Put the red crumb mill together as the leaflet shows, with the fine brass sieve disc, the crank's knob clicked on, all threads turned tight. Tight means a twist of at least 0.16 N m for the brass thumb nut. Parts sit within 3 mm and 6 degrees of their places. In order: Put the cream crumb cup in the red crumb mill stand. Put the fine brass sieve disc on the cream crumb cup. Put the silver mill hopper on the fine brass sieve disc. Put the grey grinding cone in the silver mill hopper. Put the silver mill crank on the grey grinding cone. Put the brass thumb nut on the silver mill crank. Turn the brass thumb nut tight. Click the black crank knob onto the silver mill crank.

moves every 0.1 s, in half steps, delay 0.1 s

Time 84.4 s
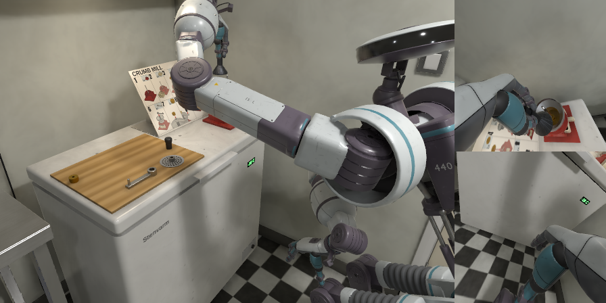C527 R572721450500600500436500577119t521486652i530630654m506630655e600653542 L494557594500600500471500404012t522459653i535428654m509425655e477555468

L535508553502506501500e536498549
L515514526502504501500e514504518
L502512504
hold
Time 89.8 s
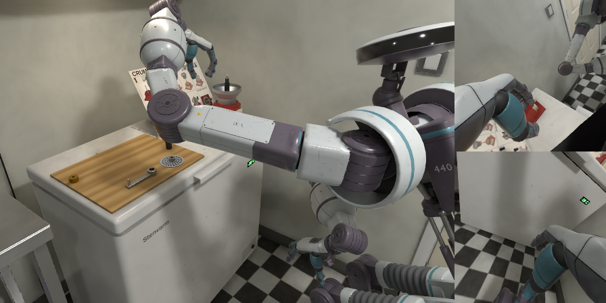C527 R573721450500600500436500577119t521486652i530630654m506630655e600654542 L474569550501600504412503452044t521474653i534410655m509409655e464571447

L455542419494538501500
L455546419494540501500e487504453
L458544419497540500500e486490445
L458544416497538500500e488478436
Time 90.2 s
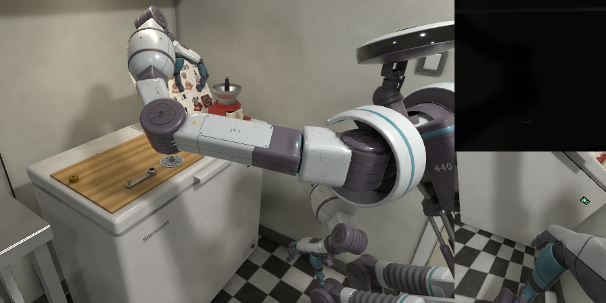C527 R572721450500600500436500577119t521486652i530630654m506630654e600653542 L465578533501600502402501479044t521474653i534410655m509409655e461575438

L458548416497538500500e490484440
L455552417497540500500e492472437
L455556417496540502500e494454434
Re500500500 L454556414496538502500e501438431
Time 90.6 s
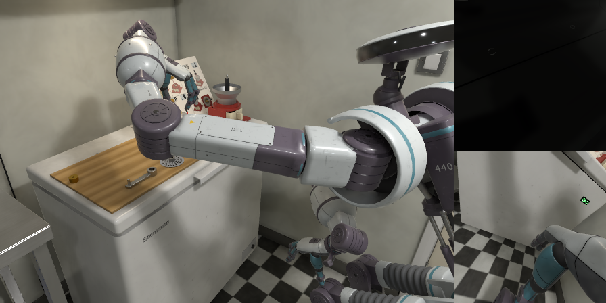C527 R573721450500600500436500577119t521486652i530630654m506630655e600653542 L456588515501600502400501507044t521474653i534410655m509409655e459571424

L456554412497536500500e505436436
L456560412497534500500e508446439
L456562418499534502500e508460446
L455564419499532502500e507472450
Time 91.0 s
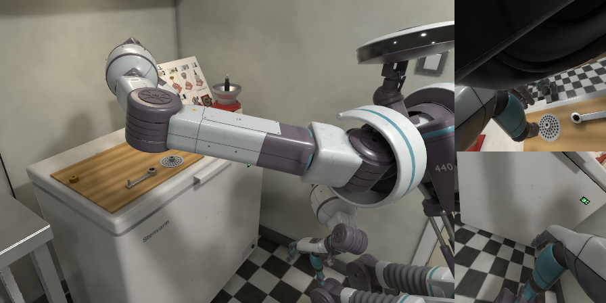C527 R573721450500600500436500577119t521486652i530630654m506630655e600653542 L447600497501600501406501533044t521474653i534410655m509409655e460558410

L458566422499528502500e505486454
L464566428499524502500e501504458
L470564440498520503500e498518466
L479552464498512503500
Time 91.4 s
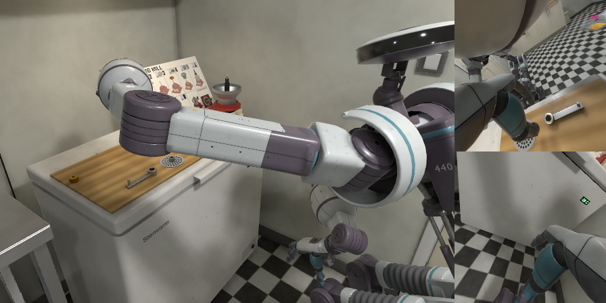C527 R573721450500600500436500577119t521486652i530630654m506630655e600653542 L439614481501600501414500551044t521474653i534410655m509409655e461556399

L491536486
L500518497499502502500
hold
hold
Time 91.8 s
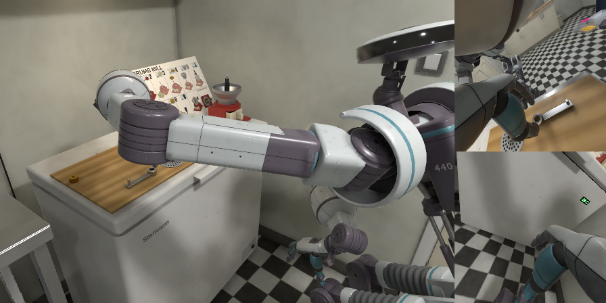C527 R573721450500600500436500577119t521486652i530630654m506630655e600653542 L437621477500600500416500555044t521474653i534410655m509409655e460559396

hold
L497510500
L496522499498498499500
L496536499
L498544499
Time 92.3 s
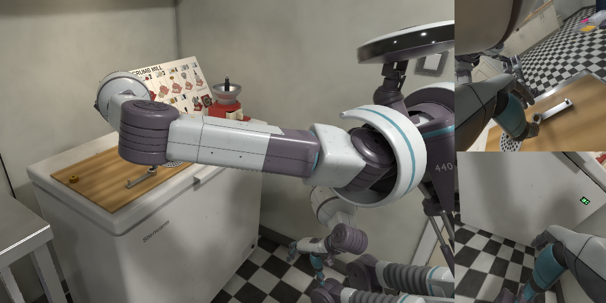C527 R573721450500600500436500577119t521486652i530630654m506630655e600653542 L437623477500600500416500554044t521474653i534410655m509409655e460560397

L500540500
L500528500
L500514500
hold
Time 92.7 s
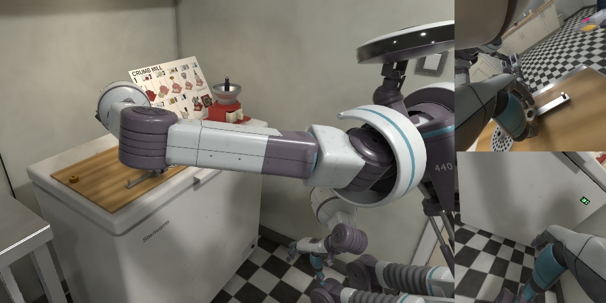C527 R572721450500600500436500577119t521486652i530630654m506630655e600653542 L436631477501600499416501554044t521474653i534410655m509409655e459563397

hold
hold
Lt500497500i500505500m500504500
Lt500495500i500506500m500505500
Li500507500m500505500
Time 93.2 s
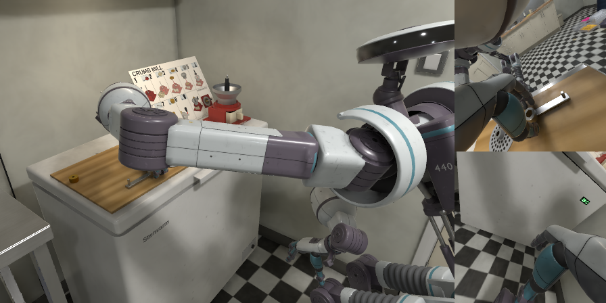C527 R573721450500600500436500577119t521486652i530630654m506630655e600653542 L436631477500600499416501554043t521474653i534411655m509410655e459563397

Lt500496500i500506500m500505500
Lt500497500i500507500m500505500
Lt500497500i500507500m500505500
Lt500497500i500507500m500505500
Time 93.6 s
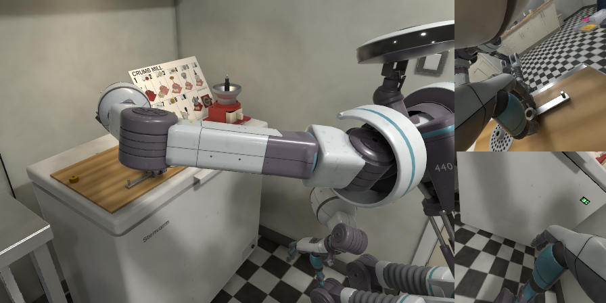C527 R573721450500600500436500577119t521486652i530630654m506630655e600653542 L436631477500600499416501554029t522468653i534420655m509417655e459563397

Lt500496500i500502499m500505500
Lt499500500i499503499m500501500
Lt501489498i498508498m500505498
Lt502478493i498513496m499509495
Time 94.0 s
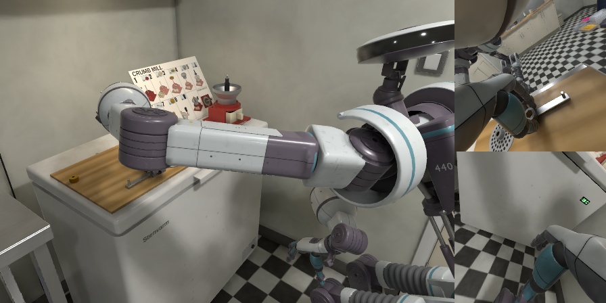C527 R573721450500600500436500577119t521486652i530630654m506630655e600653542 L436631477500600499416501554025t522467653i534424655m509421655e459563397

Lt502478494m499509496
Lt501478494i498512496m499510496
Lt501479493m500511495
L500498500t501479493m500512495
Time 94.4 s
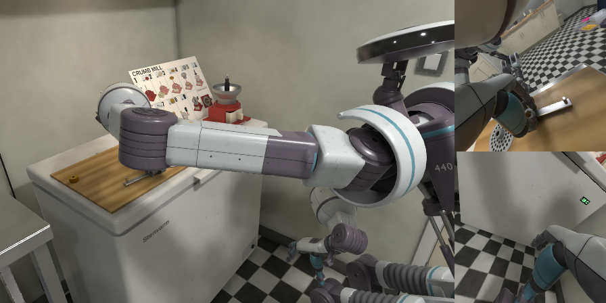C527 R572721450500600500436500577119t521486652i530630654m506630654e600653542 L436631477500600499416501554018t523463653i534428654m508422654e459563397

Lt500478493
L500494500i498510496
L500492500m499513495
L500486500e502490501
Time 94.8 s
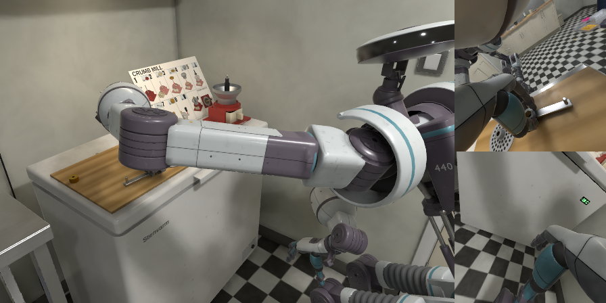C527 R572721450500600500436500577119t521486652i530630654m506630655e600653542 L436631477500600499416501554018t522463652i534428654m509422654e459563397

L500476500e503486500
L508460513500494500500t501476492i498510496m500513494e502482507
L519444534499482502500t501474491i498511496m500514494
L531438558499468502500
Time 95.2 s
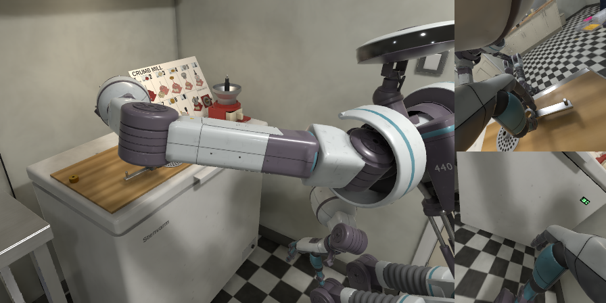C527 R572721450500600500436500577119t521486652i530630654m506630655e600653542 L437625479501600500414501551018t522463652i533428654m509422654e460561397

L540440577500458500500e504472535
L544444585501450498500e503478532
L546446586501444498500e501496523
L547452585501440498500e498506516
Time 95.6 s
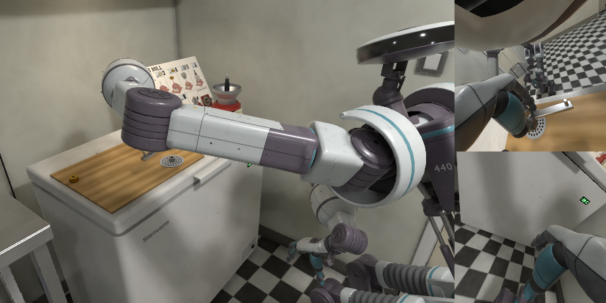C527 R573721450500600500436500577119t521486652i530630654m506630655e600653542 L445612495500600499402500521017t522463652i534429654m509422654e460556404

L544458582501440498500e498510509
L540460580503440500500e496516505
L540462577503438500500e497516498
L540464574503438500500e497514498
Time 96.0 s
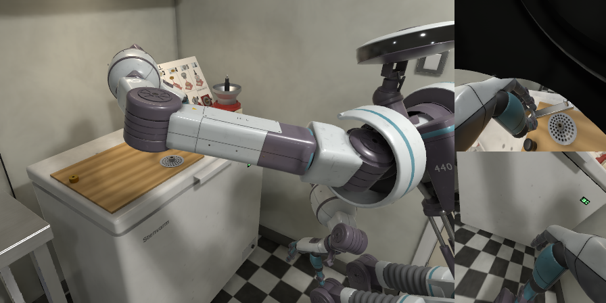C527 R572721450500600500436500577119t521486652i530630654m506630655e600653542 L454603513500600498403500477017t522463652i534429654m509422654e460557408

L539464571503440500500e499508494
L538466570504440501500e501496496
L538468570504438501500e504482491
L538466570504438501500
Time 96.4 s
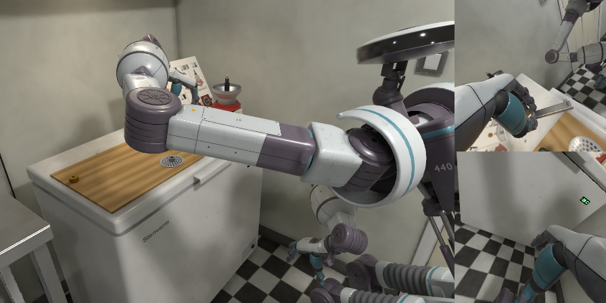C527 R572721450500600500436500577119t521486652i530630654m506630655e600653542 L462596528500600498422499437017t522463652i534429654m509422654e460558408

L538468570503440500500e504486505
L538470570503440500500e503488512
L538472570504438501500e503490520
L538468570504438501500e505484526
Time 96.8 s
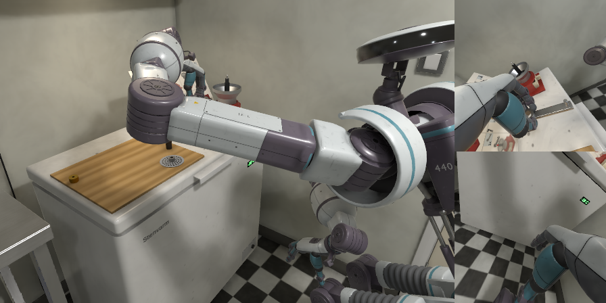C527 R573721450500600500436500577119t521486652i530630654m506630655e600653542 L470590543501600498457499410017t522463652i534429654m509422654e461554411

L539470571504440501500e507482540
L540470574503440502500e509482554
L540472577502440501500e514478565
L542470578502440501500e523464577
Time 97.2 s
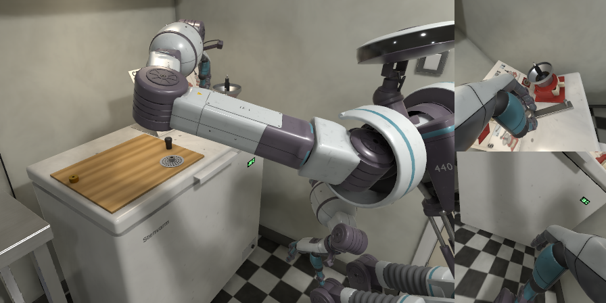C527 R572721450500600500436500577119t521486652i530630654m506630655e600653542 L478583559501600499500499400017t522463652i534429654m509422654e462550420

L542470581502438501500e528468590
L546470586502438504500e536466602
L548470590500440503500e552450611
L551470595500442503500t500474491i498510497m499515494e566444616
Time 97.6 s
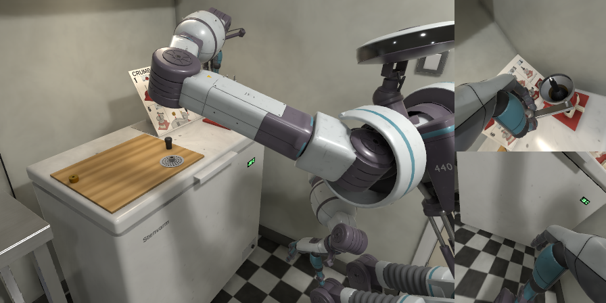C527 R572721450500600500436500577119t521486652i530630654m506630655e600653542 L486577576501600500543499410017t522463652i534429654m509422654e468543439

L552470598500444503500e578446620
L551480595500450503500e583458619
L548488590502458504500e582472611
L536502569502468504500e566488586
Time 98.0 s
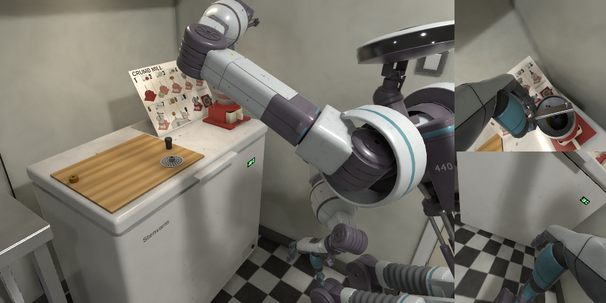C527 R573721450500600500436500577119t521486652i530630654m506630655e600653542 L497572596501600499574499433017t521463652i534429654m509421654e483532464

L519514539500482503500e537498547
L505516514502492501500
L499508502502498501500
hold
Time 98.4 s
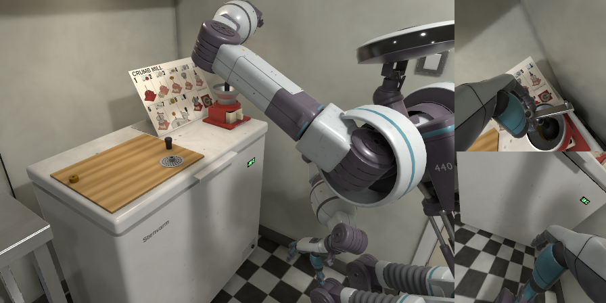C527 R572721450500600500436500577119t521486652i530630654m506630655e600653542 L501575604500600500582500442017t521463652i534429654m509421654e492531476

hold
hold
hold
L500498500503496500500
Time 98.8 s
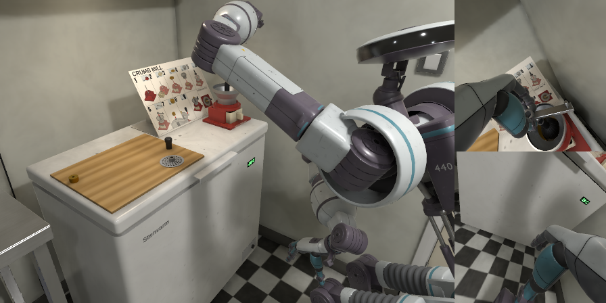C527 R573721450500600500436500577119t521486652i530630654m506630655e600653542 L501575604500600500581500442017t521463652i534429654m509421654e492531477

L499498502503492500500
L500500503503488500500
L500500503503486500500
L502500501503486500500
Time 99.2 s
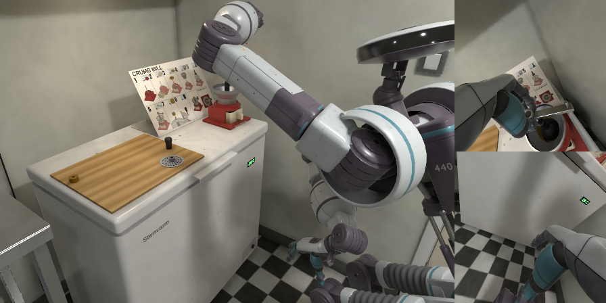C527 R572721450500600500436500577119t521486652i530630654m506630655e600653542 L501575604500600502585501447017t521463652i534429654m509421654e493531477

L502498501506486499500
L500498503506486499500
L500498503503486500500
L502500501503484500500
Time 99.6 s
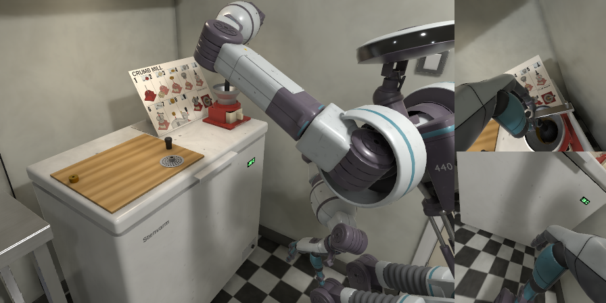C527 R572721450500600500436500577119t521486652i530630654m506630655e600653542 L501575605500600505590502457017t521463652i534429654m509421654e494531479

L502500501504484501500
L502500501504486501500e511492506
L500498503503486502500t502474491i498509496m499516493
L500498503502488501500
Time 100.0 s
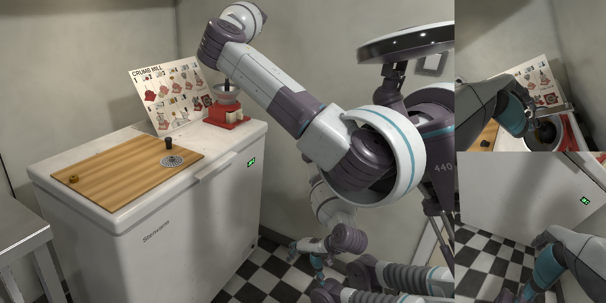C527 R572721450500600500436500577119t521486652i530630654m506630655e600653542 L501575605499600507594504467017t521463652i534429654m509421654e496530480

L502498501503492500500
L500500500503494500500
hold
hold
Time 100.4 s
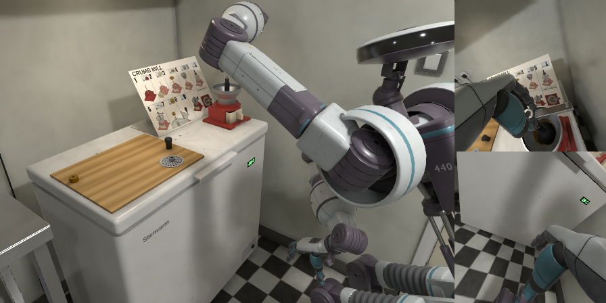C527 R572721450500600500436500577119t521486652i530630654m506630655e600653542 L501575605498600509596504473017t521463652i533429654m508421654e497530482

hold
L500500500498502499500
L500502500498504496500
L498506499498504493500
L498512499499504494500
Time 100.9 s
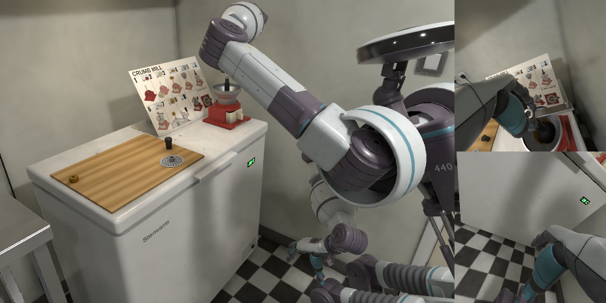C527 R573721450500600500436500577119t521486652i530630654m506630655e600653542 L501576606500600508596502471017t521463652i533429654m508421654e497530482

L498518499500502497500
L501524498
L503522500
L502518501
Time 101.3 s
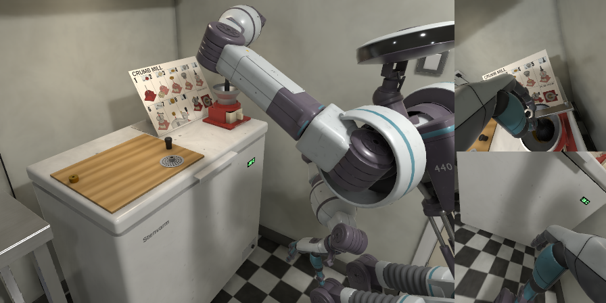C527 R572721450500600500436500577119t521486652i530630654m506630655e600653542 L501580605502600507595500470017t521463652i533429654m508421654e496533481

L500514500
L498512499e498500499
L498518499e498500499
L500518500
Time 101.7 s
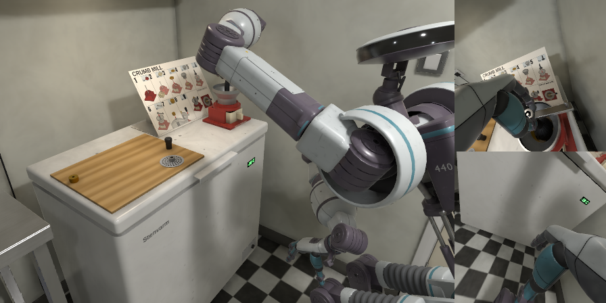C527 R573721450500600500436500577119t521486652i530630654m506630655e600653542 L501583605502600507595501470017t521463652i533429654m508422654e495534482

L500516500
L500512500
L500508500
hold
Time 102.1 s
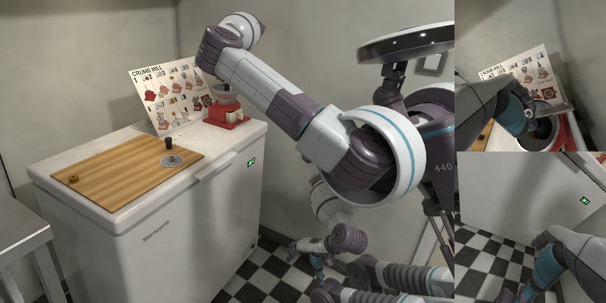C527 R572721450500600500436500577119t521486652i530630654m506630655e600653542 L501586605502600507595500470017t521463652i533429654m508422654e494535482

hold
Lt502480494i499506498m500512495
Lt500493498i500502499m500504498
L500498500t500501500i500499500m499500500
L500496500m499500500
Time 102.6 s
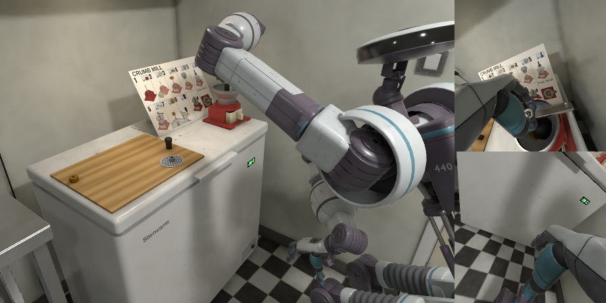C527 R573721450500600500436500577119t521486652i530630654m506630655e600653542 L501586605502600507595500470018t521463652i534428654m509421654e494535482

Lm500499500
L500496500t500500499i500499500
L500486500t500502500i500497500m501497500
L501472498t500506500i500490500m501493500
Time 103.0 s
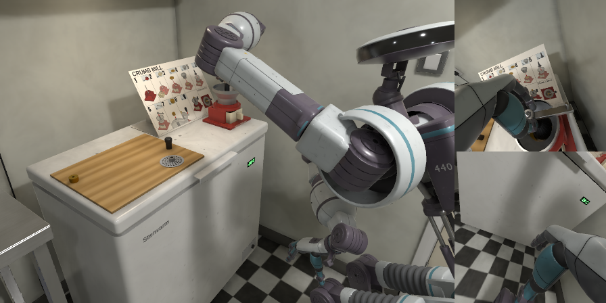C527 R573721450500600500436500577119t521486652i530630654m506630655e600653542 L501586605502600507595500470022t521466653i534427654m508419654e494535482

L501456498t500510500i500485500m501490500
L496442495t500508500i500487500m500493500e511474496
L482434481499504502500t500503500m500497500e499468474
L463436460499506502500e479474454
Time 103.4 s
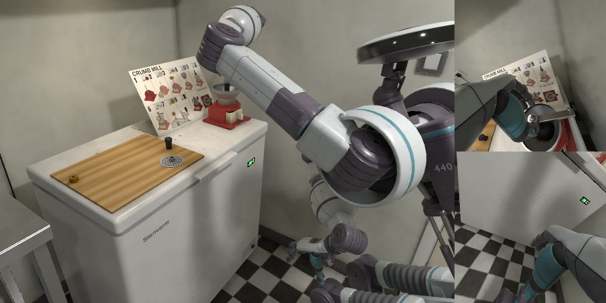C527 R572721450500600500436500577119t521486652i530630654m506630655e600653542 L501577605502600507595500470043t521474652i534413654m509410654e496532481

L442454437500508500500t501499501e456484432
L428474422498510499500e435510419
L422490417498510499500e426532415
L421500419498510499500e432534414
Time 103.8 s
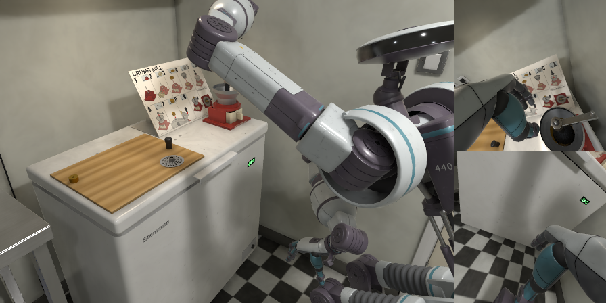C527 R573721450500600500436500577119t521486652i530630654m506630655e600653542 L490567593502600507593501464044t521474653i534410654m509410654e487529468

L422508420497512500500e441526409
L425512420497514500500e442538410
L426516418498514499500e443552413
L424520418498512499500
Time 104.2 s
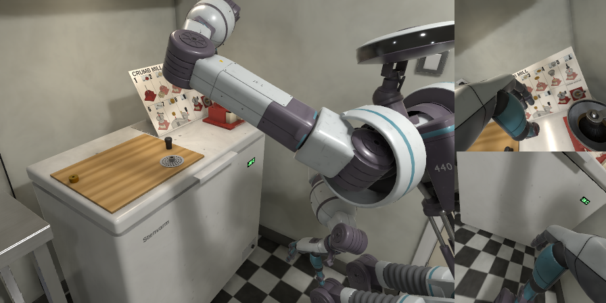C527 R573721450500600500436500577119t521486652i530630654m506630655e600653542 L474568575502600506590501456044t522474653i534410654m509410654e474536449

L422524420497514500500
L425524420497514500500e466536405
L425526420500514500500e472534404
L425526420500516500500e476536408
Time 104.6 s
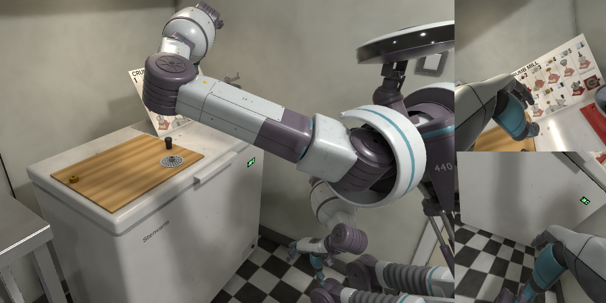C527 R572721450500600500436500577119t521486652i530630654m506630655e600653542 L458573558502600504585501447044t522474653i534410654m509410654e465546430

L425528420497516500500e481538411
L427530421497516500500e486538412
L427532421498516499500e489538417
L427532421500516500500e494536418
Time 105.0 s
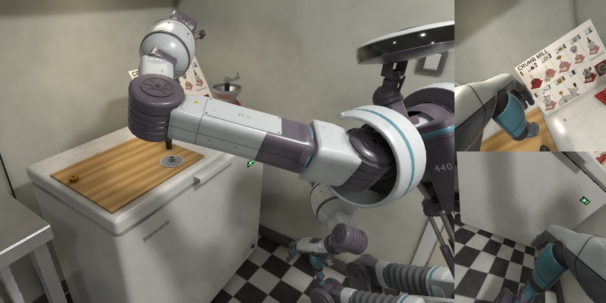C527 R572721450500600500436500577119t521486652i530630654m506630655e600653542 L442579541502600503578501438044t522474653i534410654m509410654e461554410

L425532420499516502500e498534419
L427534421499514502500
L427536421500514500500
L427536424498516499500
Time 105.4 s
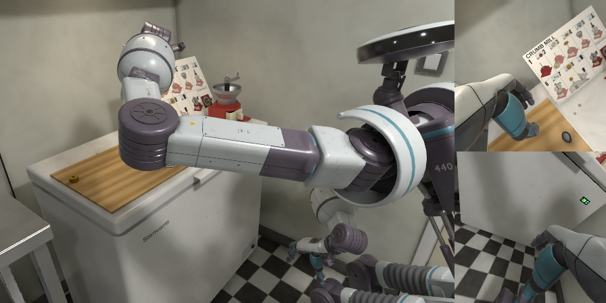C527 R573721450500600500436500577119t521486652i530630654m506630655e600653542 L427586523501600502570501429044t522474653i534410654m509410654e460561393

L426538422497516500500
L428538422499514502500e509524444
L430540423500514500500e511522446
L428538422500514500500e510522453
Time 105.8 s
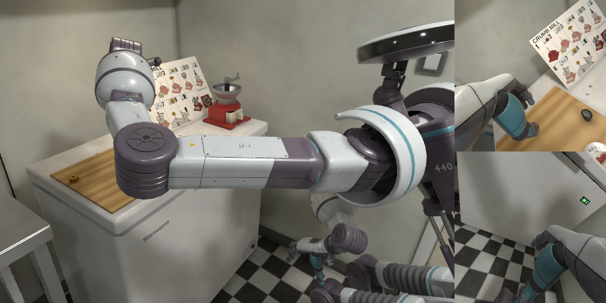C527 R573721450500600500436500577119t521486652i530630654m506630655e600653542 L412594507501600501562500421044t522474653i534410654m509410654e461568380

L428542422499514502500e511524456
L427544424499512502500e510520463
L429544425499510502500e509518467
L430546426499510502500e507516473
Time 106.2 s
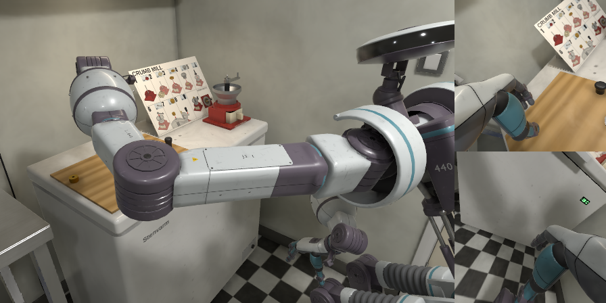C527 R572721450500600500436500577119t521486652i530630654m506630655e600653542 L397603490501600501553500415044t522474653i534410654m509410654e464573371

L432548424499510502500e507514478
L432550427500510500500
L439552435500508500500
L449552445499506502500
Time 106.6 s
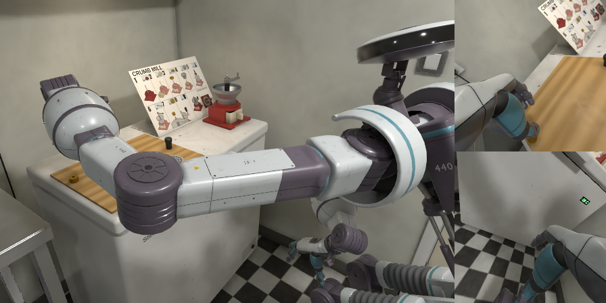C527 R573721450500600500436500577119t521486652i530630654m506630655e600653542 L382613474500600500546500411044t522474653i534410654m509410654e465576366

L466544465499504502500
L485532484
L498516496
L500504500
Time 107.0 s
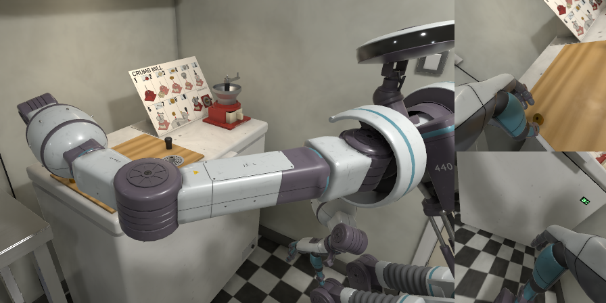C527 R572721450500600500436500577119t521486652i530630654m506630655e600653542 L375622466500600500543500410044t522474653i534410654m509410654e465578365

hold
hold
L502508501t500498500m500501500
L503516502
